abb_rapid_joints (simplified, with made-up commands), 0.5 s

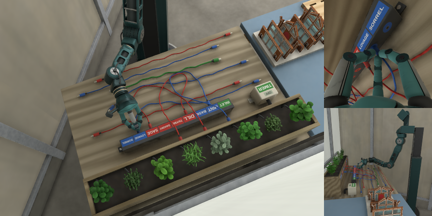R joints 13 14 92 -112 46 -64, 636 23 45, 63 35 -69, -61 -34 -72, 6, tips 0 -15 152, 10 5 152, -7 4 152. Torso joints 586. Base. Camera 938 195 1057, -36 -6 -93, -6 100 -4
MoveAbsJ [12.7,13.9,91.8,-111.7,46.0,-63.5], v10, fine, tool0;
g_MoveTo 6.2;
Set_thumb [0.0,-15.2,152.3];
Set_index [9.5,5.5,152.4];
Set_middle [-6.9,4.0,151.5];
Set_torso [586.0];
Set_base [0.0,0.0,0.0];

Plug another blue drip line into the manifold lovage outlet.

MoveAbsJ [12.2,14.7,90.6,-111.6,45.4,-63.8], v10, fine, tool0;
g_MoveTo 19.9;
Set_thumb [0.0,-17.2,152.3];
Set_index [17.4,9.4,152.4];
Set_middle [-18.0,10.0,152.5];
Set_base [-0.1,0.0,0.0];
